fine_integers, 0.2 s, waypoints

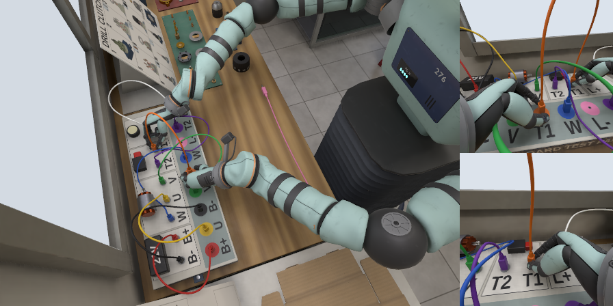R 753 -139 48, 30 62 -72, 90 -43 0, 0, tips 12 33 104, 13 50 106, 5 37 52. L 676 -30 54, 18 -63 -75, -97 -26 -2, 11, tips 13 -22 104, 13 -56 105, 5 -36 62. Base. Camera 649 290 746, -11 -44 -89, -95 30 -3
75288,-13874,4843,-21979,-13861,-8856,0,1204,3270,10366,1308,5009,10553,521,3731,5229,67615,-2971,5379,20598,-15943,7925,1131,1301,-2232,10424,1300,-5610,10548,514,-3635,6237,0,0,0

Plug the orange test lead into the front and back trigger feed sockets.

75294,-13814,4649,-21931,-13790,-8907,55,1763,6640,8339,2082,1508,8337,520,3752,5251,67708,-2810,6222,21080,-16777,6823,1216,1300,-2245,10424,1305,-5584,10549,478,-3706,6173,-26,1,0
